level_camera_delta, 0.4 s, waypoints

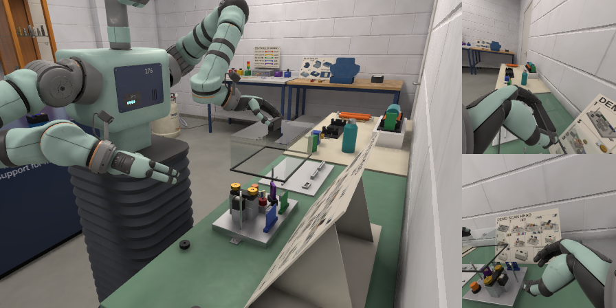R -141 258 564, 54 57 62, 75 0 -66, 35, tips 13 15 104, 20 63 105, 6 63 105. L 113 198 770, 70 57 -43, -52 0 -85, 55, tips 13 -6 104, 17 -73 105, 3 -74 105. Base. Camera 469, -1 36 93, 100 2 0

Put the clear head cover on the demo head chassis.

R500500500500500500501t500500500i500501500m500500500 L470498466500500500486t501485499i501510500m501505500 B500500500
